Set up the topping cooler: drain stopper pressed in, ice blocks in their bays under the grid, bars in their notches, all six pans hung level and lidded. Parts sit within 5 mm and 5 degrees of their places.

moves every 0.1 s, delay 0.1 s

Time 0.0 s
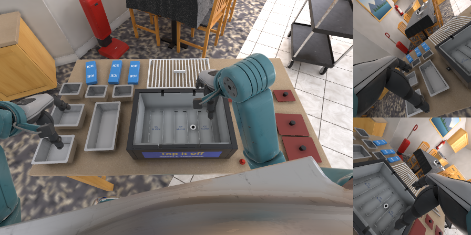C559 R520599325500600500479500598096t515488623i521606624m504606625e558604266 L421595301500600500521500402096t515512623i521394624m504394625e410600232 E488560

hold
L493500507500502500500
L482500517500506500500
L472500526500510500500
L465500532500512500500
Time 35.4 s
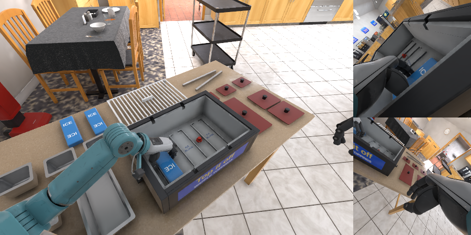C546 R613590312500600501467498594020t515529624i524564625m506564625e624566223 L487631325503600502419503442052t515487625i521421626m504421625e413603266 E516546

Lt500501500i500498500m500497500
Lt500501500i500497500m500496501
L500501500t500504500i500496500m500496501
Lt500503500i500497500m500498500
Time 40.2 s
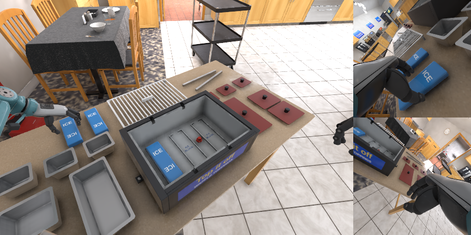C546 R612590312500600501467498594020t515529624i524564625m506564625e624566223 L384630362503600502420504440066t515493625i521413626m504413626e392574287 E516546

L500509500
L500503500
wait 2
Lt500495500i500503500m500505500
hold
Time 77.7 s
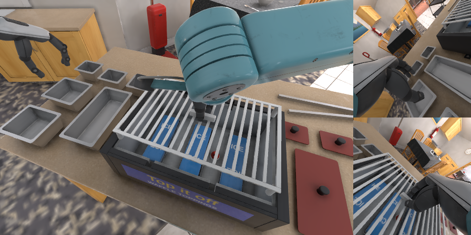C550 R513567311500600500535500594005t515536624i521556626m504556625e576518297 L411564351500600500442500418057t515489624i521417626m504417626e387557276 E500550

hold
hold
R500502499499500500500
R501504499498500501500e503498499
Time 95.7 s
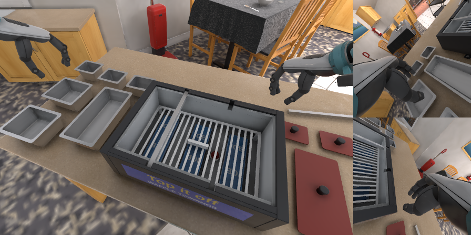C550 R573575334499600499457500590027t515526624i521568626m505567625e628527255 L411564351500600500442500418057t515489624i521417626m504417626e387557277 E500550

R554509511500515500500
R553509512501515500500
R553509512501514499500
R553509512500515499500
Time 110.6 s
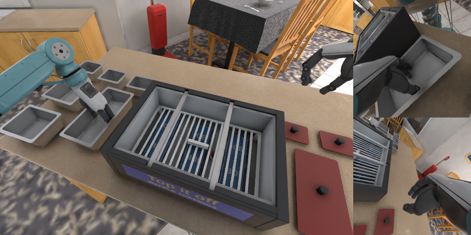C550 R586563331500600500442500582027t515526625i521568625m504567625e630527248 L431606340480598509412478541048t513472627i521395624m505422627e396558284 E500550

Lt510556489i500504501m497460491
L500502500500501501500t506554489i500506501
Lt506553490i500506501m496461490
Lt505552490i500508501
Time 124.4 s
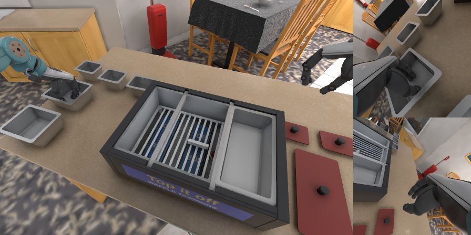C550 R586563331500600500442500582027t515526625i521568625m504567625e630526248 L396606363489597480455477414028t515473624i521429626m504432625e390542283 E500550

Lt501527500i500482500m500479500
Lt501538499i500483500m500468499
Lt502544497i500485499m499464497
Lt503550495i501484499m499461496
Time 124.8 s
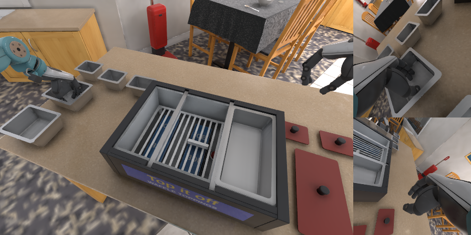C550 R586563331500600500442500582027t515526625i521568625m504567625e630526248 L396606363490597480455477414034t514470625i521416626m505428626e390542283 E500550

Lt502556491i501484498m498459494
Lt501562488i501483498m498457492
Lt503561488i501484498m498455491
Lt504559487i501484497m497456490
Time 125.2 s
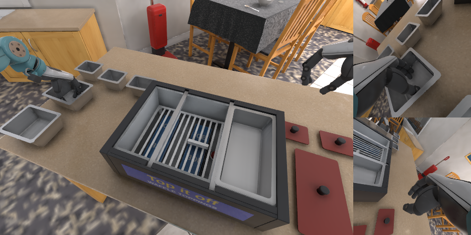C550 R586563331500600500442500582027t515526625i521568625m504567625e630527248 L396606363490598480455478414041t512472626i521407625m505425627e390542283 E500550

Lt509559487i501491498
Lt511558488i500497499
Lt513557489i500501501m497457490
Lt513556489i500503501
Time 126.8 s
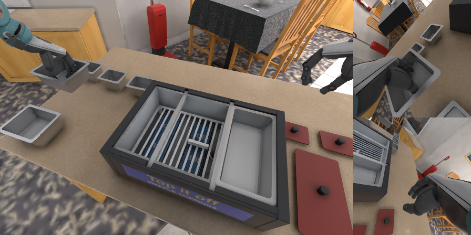C550 R586563331500600500442500582027t515526625i521568625m504567625e630526248 L407578359490597480455478413038t511468623i521406625m503424626e385529279 E500550

L544482484t500549495m496459491e498488496
L548488483500499500500t499548495m497459491e501488499
L550492482t501548496m498459491e503491501
L550495482t501548496e506492504
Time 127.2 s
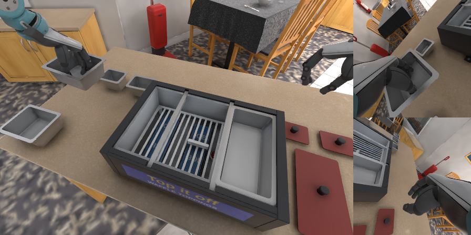C550 R586563331500600500442500582027t515526625i521568625m504567625e630526248 L424573353489597480456478413039t505466622i521406625m503420627e385525278 E500550

L549495482m499462490
L550495482500499499500
L550495482t503549497m500463490
L550495482t503548497
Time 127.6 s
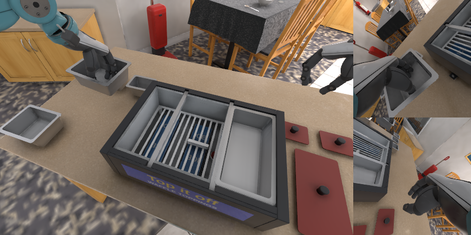C550 R586564331500600500442500582027t515526625i521568625m504567625e630526248 L449571344490598480457478412038t503464622i521405625m504417627e390522283 E500550

L550494482500499500500
L550494481t504548498e524487514
L550495482i500501500
L549496482t503548498
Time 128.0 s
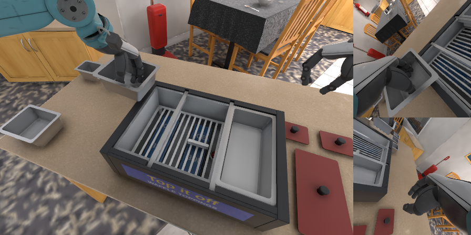C550 R586563331500600500442500582027t515526625i521568625m504567625e630526248 L470569336490597480458478412038t504463621i521405625m504416626e400517289 E500550

L549495482m500465491
L549494481500499499500i500502500
L550495481m500464491e538488511
L550495482i499502501e540488509
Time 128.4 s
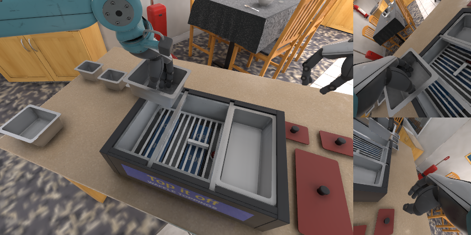C550 R586563331500600500442500582027t515526625i521568625m504567625e630526248 L492567328491597480459478412037t504462621i521405625m505416626e415513295 E500550

L549495482
L546500483500499500500m499464491
L542506485t503550499i500501500
L529514490m498464491
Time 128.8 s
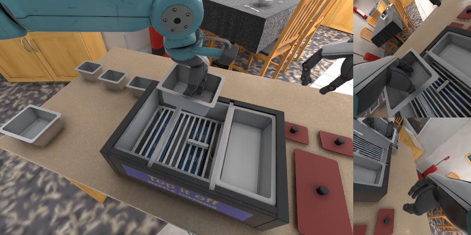C550 R586564331500600500442500582027t515526625i521568625m504567625e630526248 L511567321490597479460477411037t504462621i521406626m505416626e433512298 E500550

L514521495t503550498
L503517498
L500507499
hold
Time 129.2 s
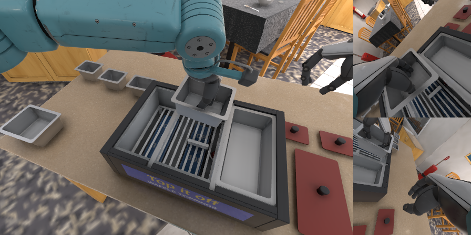C550 R586564331500600500442500582027t515526625i521568625m504567625e630526248 L515574320491597479460477411037t504462621i521406626m504416626e437515299 E500550

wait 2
Li500500499
hold
Li500499500
L500501500500499499500
L501502500499498498500
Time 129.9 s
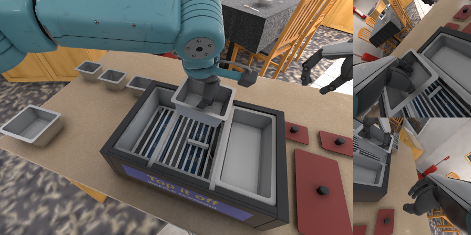C550 R586564331500600500442500582027t515526625i521568625m504567625e630527248 L515574320491597479459477411037t504462621i521406625m504416626e436515299 E500550

L502504500499498497500m498463491
L502504499499498496500
L502507499499498497500
L501513500499499498500t503551498e499505501
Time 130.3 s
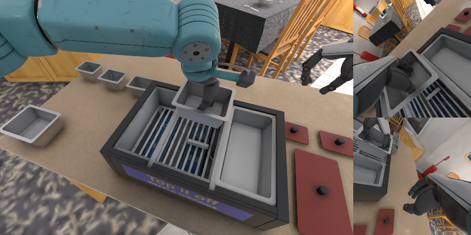C550 R586564331500600500442500582027t515526625i521568625m504567625e630527248 L516576319496597477461478411037t504462621i521406625m504416626e435518300 E500550

L501519500
L500521500m498463491
L500520499
L500516500
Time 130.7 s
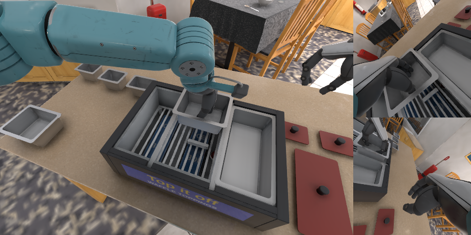C550 R586564331500600500442500582027t515526625i521568625m504567625e630527248 L516583319497597476462477411037t504462621i521406625m504416626e435521300 E500550

L500512500
L500507500
L500505500
L500505500
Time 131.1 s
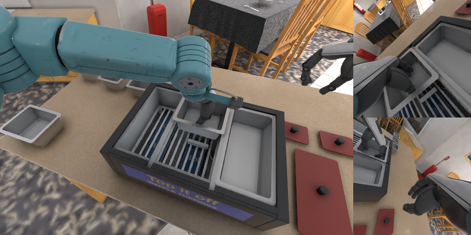C550 R586564331500600500442500582027t515526625i521568625m504567625e630527248 L516589319497597476461477411037t504462621i521406625m504416626e436525301 E500550

L500504500
hold
L500500500
Lt503551498
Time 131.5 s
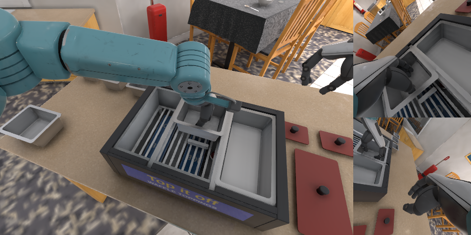C550 R586564331500600500442500582027t515526625i521568625m504567625e630527248 L516591319498597476461477411038t503463621i521406625m504416626e436525301 E500550

Lm498462491
hold
Lt503551498
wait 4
L501499502500501500500t507527504i500502500m499486498
L501499504500502500500t511503504i500504500m500501499
L501499505501503500500t511502503i500504500m500505499
L501500506i500505500m500506499
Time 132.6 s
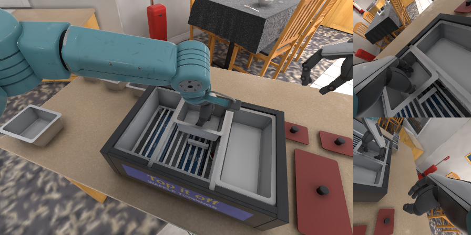C550 R586563331500600500442500582027t515526625i521568625m504567625e630527249 L516591320497597476460477411036t507464623i521408625m504418626e436526301 E500550

Lt504498500i500505500m500506500
L501500503i500505500m500505500
Lt500498500i500505500m500505500
Lt500498500i500505500m500505500
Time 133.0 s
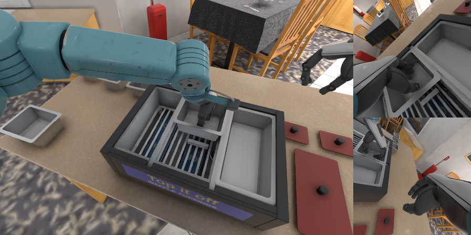C550 R586564331500600500442500582027t515526625i521568625m504567625e630527248 L517590321497597477459478412028t515464624i521414625m504428625e436526301 E500550

Lt500498500i500505500m500505500
Lt500497500i500505500m500505500
Lt500497500i500505500m500505500
Lt500497500i500505500m500505500
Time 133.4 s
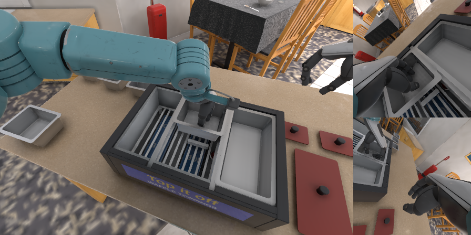C550 R586564331500600500442500582027t515526625i521568625m504567625e630527248 L517590321497597477459478412020t515461624i521420625m504434625e436526301 E500550

Lt500497500i500505500m500505500
Lt500497500i500505500m500505500
Li500505500m500505500
Li500505500m500506500
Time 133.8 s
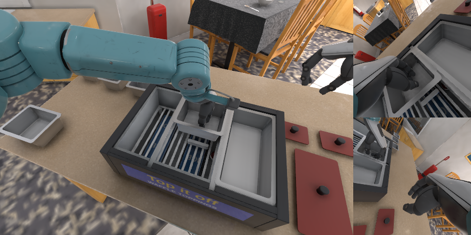C550 R586564331500600500442500582027t515526625i521568625m504567625e630527248 L517590321497597477459478412010t516458624i521426625m504440626e436526301 E500550

Li500505500m500506500
Li500505500m500506500
L500499500t499505500i500511500m500497500
L500486500t500512500i500506500m500491500
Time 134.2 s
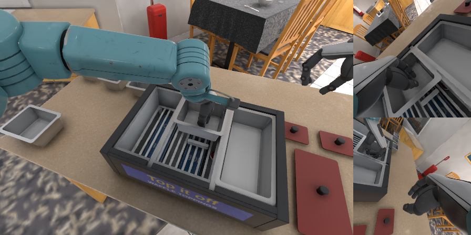C550 R586564331500600500442500582027t515526625i521568625m504567625e630527248 L517590321497597477459478412002t516457624i521433626m504448626e436526301 E500550

L500470500e497480497
L497456500t500508500m500494500
L492450500
L478457501
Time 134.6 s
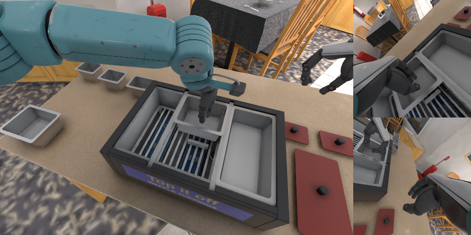C550 R586563331500600500442500582027t515526625i521568625m504567625e630527248 L516576321497597477459478412015t515468625i521438626m504438626e433516299 E500550

L461470502
L450487502500501501500e454494490
L445500502e451499487
L445507502
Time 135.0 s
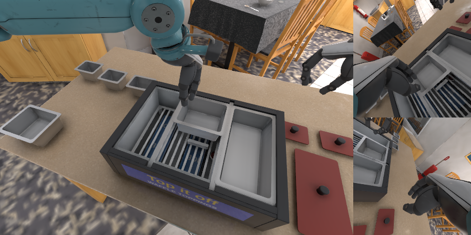C550 R586563331500600500442500582027t515526625i521568625m504567625e630526248 L499566322496597478458478412016t515468624i521438626m504438626e415513295 E500550

L444508502500500501500
L444509502
L444508502500500502500
L445508502e460508473
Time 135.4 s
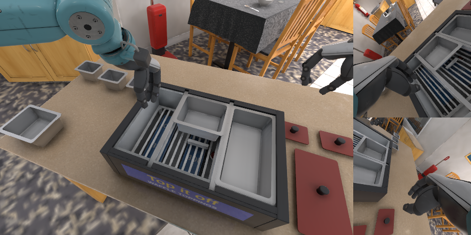C550 R586564331500600500442500582027t515526625i521568625m504567625e630527248 L477569323496597478458478412016t515469624i521438626m504438626e399517288 E500550

L445508502e462509470
L444508502500501501500e465510468
L444508502
L445508502500500501500
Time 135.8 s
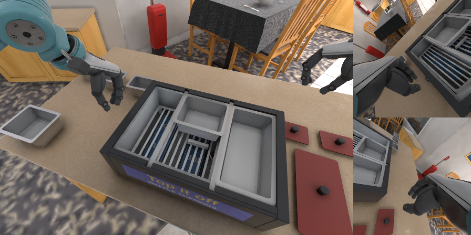C550 R586563331500600500442500582027t515526625i521568625m504567625e630527248 L453572323494597478458478412016t515469624i521438626m504438626e382521275 E500550

L445508502500500502500
L444508502
L444507502
L444507502501500501500
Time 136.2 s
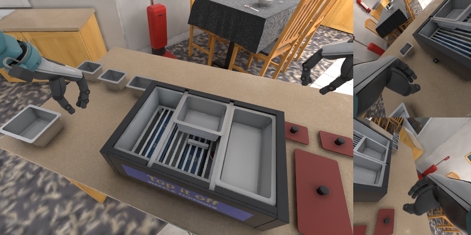C550 R586564331500600500442500582027t515526625i521568625m504567625e630527248 L426576324493597479458478412016t515469624i521438626m504438626e370528258 E500550

L445508502
L445508502
L445509502500500501500
L446512502500500502500
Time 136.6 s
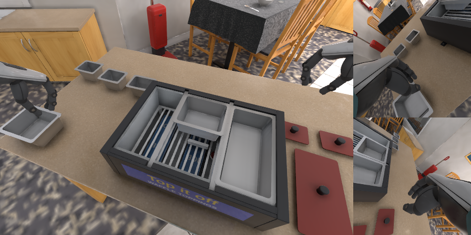C550 R586564331500600500442500582027t515526625i521568625m504567625e630527248 L402580325492598480458478412016t515469624i521438626m504438626e366531248 E500550

L449516501
L464522501
L482526501
L494520501
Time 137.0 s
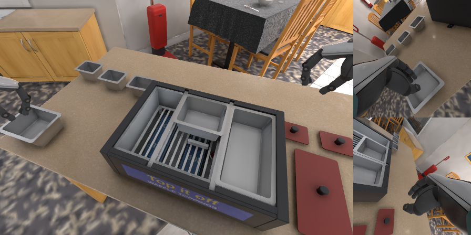C550 R586563331500600500442500582027t515526625i521568625m504567625e630527248 L384588326491597479458478412016t515469624i521438626m504438626e365533245 E500550

L499508500
Le499496498
L500500500
hold
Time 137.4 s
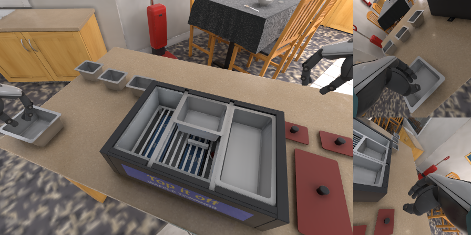C550 R586563331500600500442500582027t515526625i521568625m504567625e630527248 L383591326491597480458478412016t515469624i521438626m504438626e365533245 E500550

hold
hold
L501505500501501500500
L501511500
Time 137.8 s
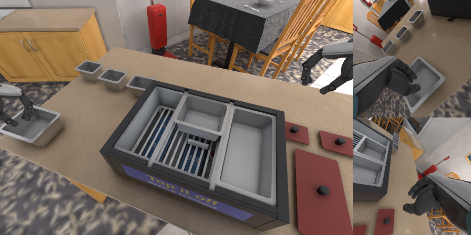C550 R586563331500600500442500582027t515526625i521568625m504567625e630526248 L383592326491598480458478412016t515469624i521438626m504438626e365533245 E500550

L500516499
L500518500
L500519500
L500520500
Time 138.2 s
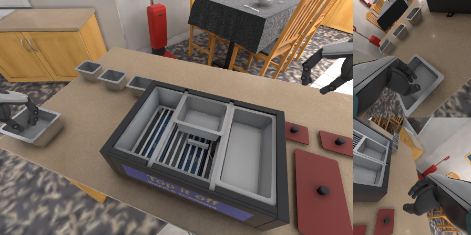C550 R586563331500600500442500582027t515526625i521568625m504567625e630526248 L383599326490598480458478412016t515469624i521438626m504438626e365534245 E500550

L500520500
L500518500
L500511500
hold
